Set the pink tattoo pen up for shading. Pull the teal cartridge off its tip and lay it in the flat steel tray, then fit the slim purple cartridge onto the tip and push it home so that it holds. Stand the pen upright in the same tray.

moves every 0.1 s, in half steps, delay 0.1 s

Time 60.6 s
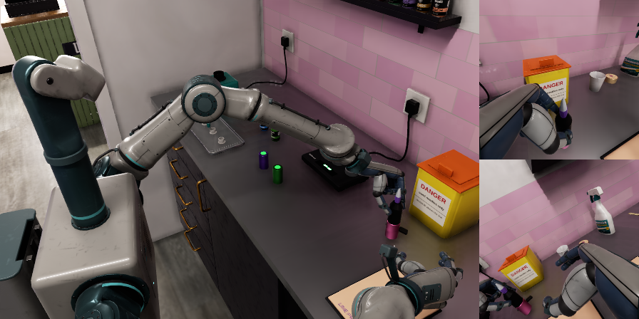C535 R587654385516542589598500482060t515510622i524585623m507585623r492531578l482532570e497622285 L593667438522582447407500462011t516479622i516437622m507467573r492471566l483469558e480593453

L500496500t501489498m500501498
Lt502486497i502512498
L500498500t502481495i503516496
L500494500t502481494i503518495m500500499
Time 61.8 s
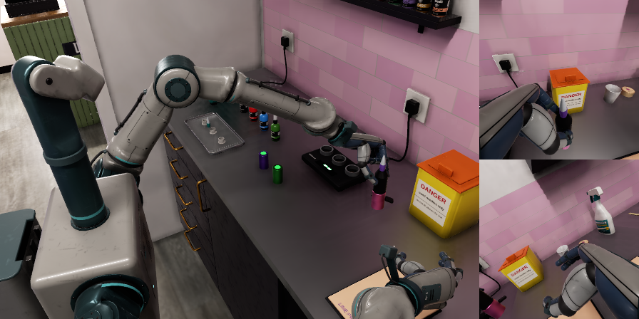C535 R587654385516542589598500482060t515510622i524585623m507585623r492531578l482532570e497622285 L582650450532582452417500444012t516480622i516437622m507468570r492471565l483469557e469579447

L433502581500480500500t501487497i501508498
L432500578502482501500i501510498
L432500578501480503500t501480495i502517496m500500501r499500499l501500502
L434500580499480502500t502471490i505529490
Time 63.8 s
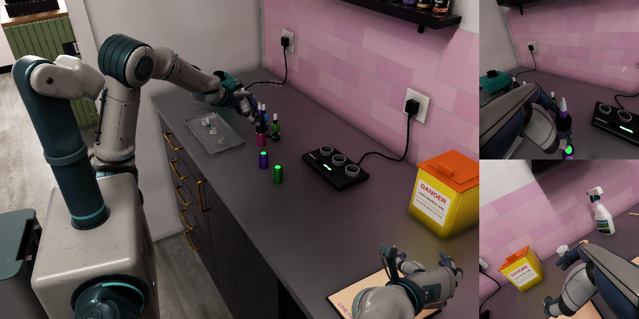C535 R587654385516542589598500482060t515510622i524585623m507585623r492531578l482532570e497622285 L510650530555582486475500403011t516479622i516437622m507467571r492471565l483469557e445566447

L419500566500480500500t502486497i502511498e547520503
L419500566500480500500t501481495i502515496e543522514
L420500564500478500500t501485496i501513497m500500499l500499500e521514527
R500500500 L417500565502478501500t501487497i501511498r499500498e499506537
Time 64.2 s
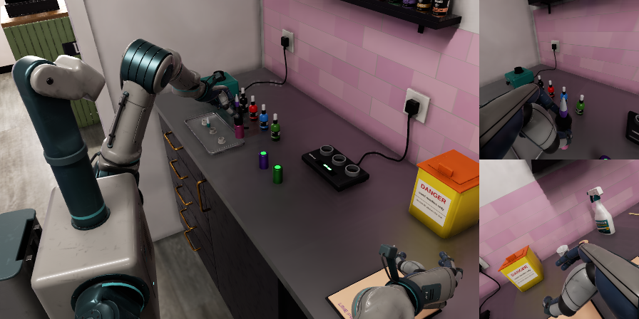C535 R587654385516542589598500482060t515510622i524585623m507585623r492531578l482532570e497622285 L492650545557582494491500400011t516478622i516437622m507467572r492471565l483470558e454570448

L417500565502480501500t502489498m500500498e489504542
L419504561500478500500t501490497i501509498l501500500e492506542
L426506558500474500500i501508498
L438522549500476500500t501491498i501507499l501500501
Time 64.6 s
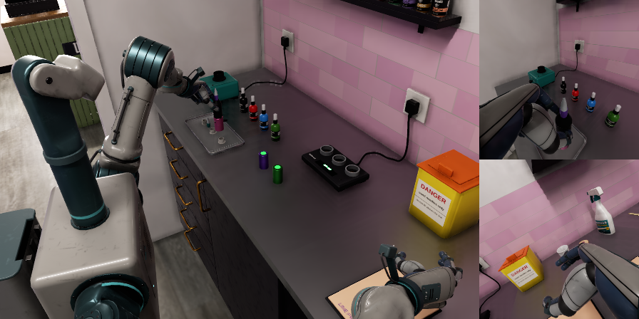C535 R587654386516542589598500482060t515510622i524585623m507585623r492531578l482532570e497622285 L474651559558582504507500400011t516479622i516437622m507467570r492471564l483469557e453572457

L450542540500482500500m500500501l501500502
L465550528501488503500t502486497i501509498l501500501
L479544516501490503500t502485497i501510498
L492528505500492500500m500500499
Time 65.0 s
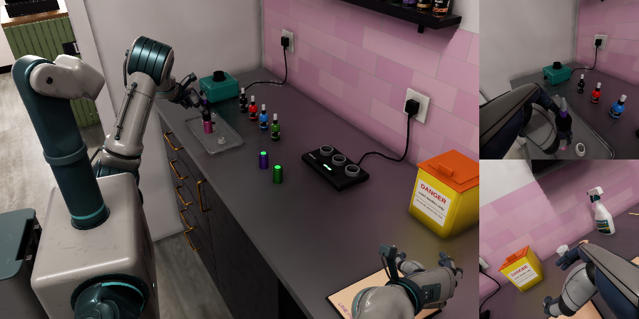C535 R587654386516542589598500482060t515510622i524585623m507585623r492531578l482532570e497622285 L464659568556582511519500402011t516478622i516437622m507467571r492471564l483469557e452575467

Lt502487497i502512498l501500500
L501500498t501488497
Lt501489497i501510498
L500500500t501490498i501509498
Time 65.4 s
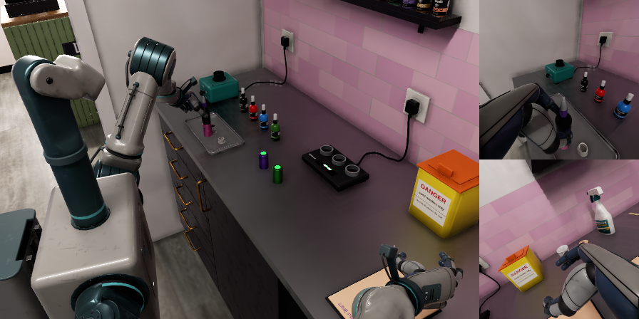C535 R587654385516542589598500482060t515510622i524585623m507585623r492531578l482532570e497622285 L464662568556582512522500402011t516479622i516437622m507467570r492471564l483469557e453576469

L500508500i501508498
L501522498t501490498
L501530498l501500501
L498528499t501483496i502514497m500500501
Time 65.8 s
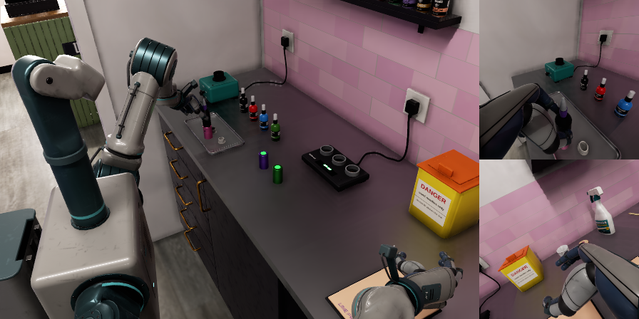C535 R587654385516542589598500482060t515510622i524585623m507585623r492531578l482532570e497622285 L464665568556582512521500402011t516479622i516437622m507467570r492471564l483469557e453577470

L498520499t503473491i504524493m500500502r500499500l501500502
L500514500t504465485i506534486r500500499
L501510498t503471489i505528490m500500499l501500501
Lt501478493i503521493l501500500
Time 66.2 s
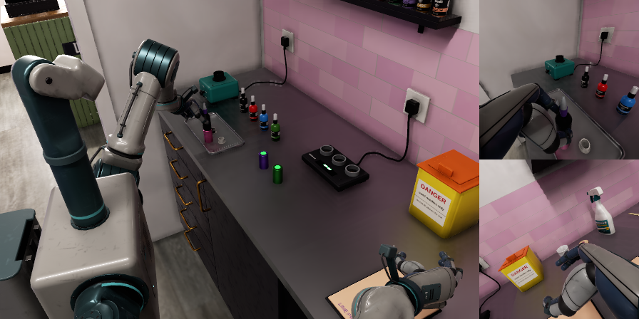C535 R587654385516542589598500482060t515510622i524585623m507585623r492531578l482532570e497622285 L464669568556582513522500402010t517477622i516437622m507467572r492471565l483469558e454578472

L502510501t500484495i502517495
Lt500488497i502512497
Lt499490498i501509498
L500506500t500495499i501504499r500500499
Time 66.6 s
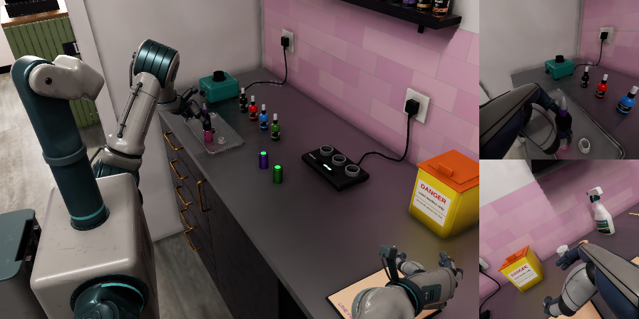C535 R587654385516542589598500482060t515510622i524585623m507585623r492531578l482532570e497622285 L464669568556582513521500402011t517478622i516437622m507467570r492471564l483469557e454579472

L500502500t500499500i499500500r500500501l500500501
L502500501t500502500i500498500r499500500l500500501
Lt500504500i500496500r500500499l501500500
Lt499510500i500486500m500500504r500500503l500500502
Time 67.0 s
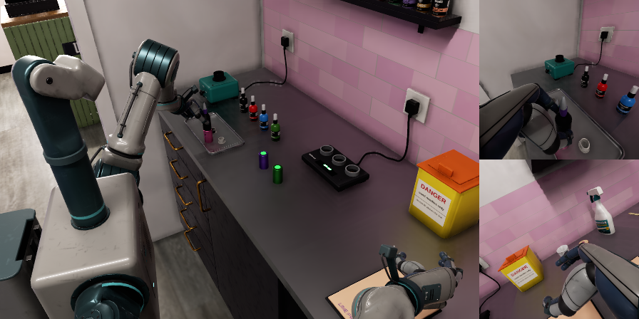C535 R587654385516542589598500482060t515510622i524585623m507585623r492531578l482532570e497622285 L464669568556582512521500402014t517480622i515434623m507467570r492471565l482469557e454578472

Lt499514500i500481500m500499507r500501505l501501506
Lt499509500m500500509r499498509l500499509
Lt499503500i500492500m499498511r499498507l500499505
L492490498m499497509r499498505l500499503
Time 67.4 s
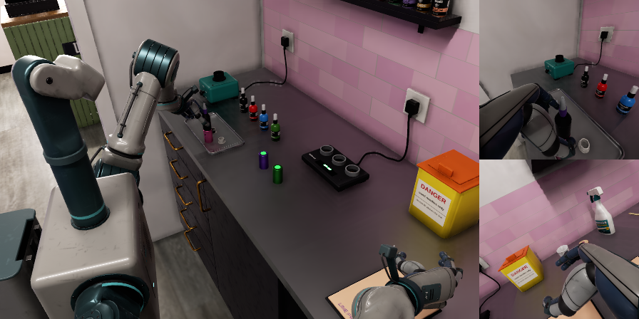C535 R587654385516542589598500482060t515510622i524585623m507585623r492531578l482532570e497622285 L464669568556582512521500402035t516492622i515416623m507467578r492470572l483470564e454578472

L482474494t499499500r500499503l500499502e494490487
L472458493r500499503l500499506
L465446493m500499502l500499505
L460436497l500499502e483480474
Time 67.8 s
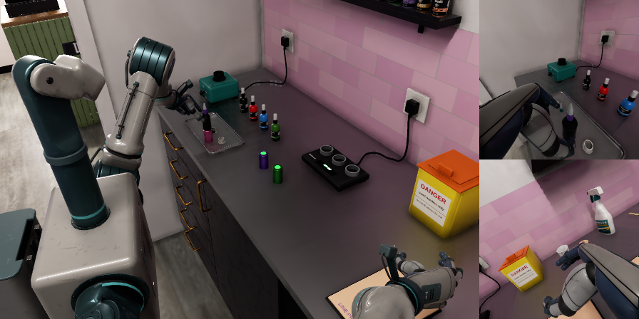C535 R587654386516542589598500482060t515510622i524585623m507585623r492531578l482532570e497622285 L460662567556582512522500402037t515491622i515414623m506464586r491469577l482468569e452576469

L458428501l500499501e505490473
L460424502e507494476
L461422503e494490478
L466432503l500500501e488490486
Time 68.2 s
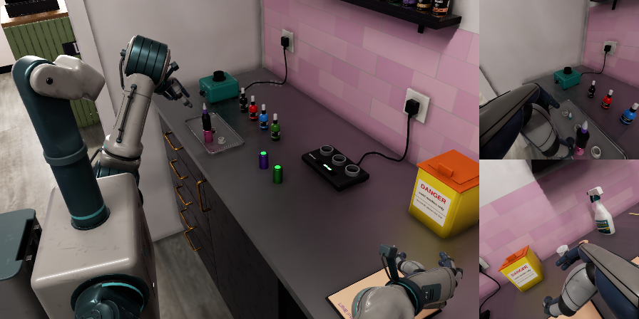C535 R587654386516542589598500482060t515510622i524585623m507585623r492531578l482532570e497622285 L451646567556582512522500402037t515491622i515414623m506464587r491468578l482468570e451573463

L473452503e491492492
L485472502e493496496
Le498498499
hold
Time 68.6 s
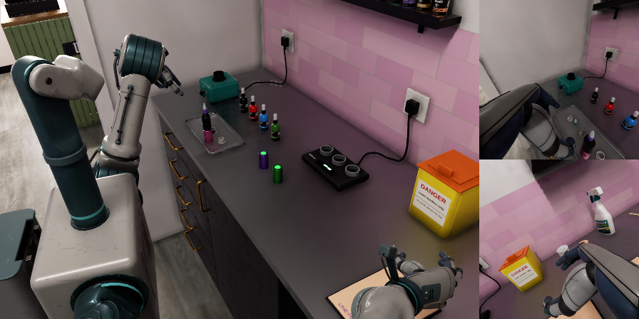C535 R587654385516542589598500482060t515510622i524585623m507585623r492531578l482532570e497622285 L446637568556582512522500402037t515491622i515414623m506464587r491468578l482468570e449571461

L500500500
hold
L500500500
hold
